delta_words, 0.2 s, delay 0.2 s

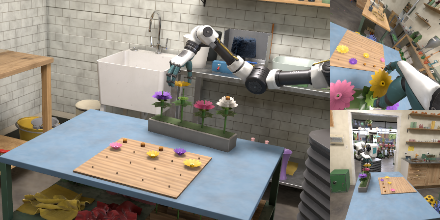R 98 545 2012, -1 100 0, -77 -1 -63, 86, tips 15 -4 124, 24 97 125, 6 97 125, -10 41 60, -21 40 54. Base. Camera 1702, 2 32 95, 100 -6 0

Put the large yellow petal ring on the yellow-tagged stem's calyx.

R right 18 down 6 away 29 ccw 1 close 15t500506501i500498500m500497500r500500500l500500500 B500500500
